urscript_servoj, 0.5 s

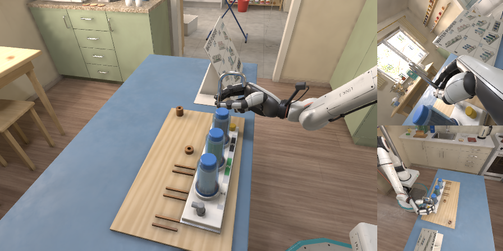R joints 52 24 124 112 72 -91, 619 -346 150, 89 44 -12, 44 -90 2, 6, tips 21 54 177, 33 82 178, 8 81 178, -14 61 80, -31 59 72. Torso joints 366. Base. Camera 543 294 606, 22 -72 -66, -96 -28 -2
servoj([0.9004, 0.4107, 2.1557, 1.9598, 1.2561, -1.5923])
rq_move(243)
set_thumb([0.021, 0.054, 0.177])
set_index([0.033, 0.082, 0.178])
set_middle([0.008, 0.081, 0.178])
set_ring([-0.014, 0.061, 0.080])
set_little([-0.031, 0.059, 0.072])
set_torso([0.366])
set_base([0.000, 0.000, 0.0000])

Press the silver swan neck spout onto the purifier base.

servoj([0.8996, 0.4285, 2.1577, 1.9603, 1.2744, -1.6149])
rq_move(255)
set_thumb([0.023, 0.075, 0.169])
set_index([0.031, 0.072, 0.174])
set_middle([0.008, 0.070, 0.173])
set_ring([-0.014, 0.062, 0.079])
set_little([-0.030, 0.059, 0.073])
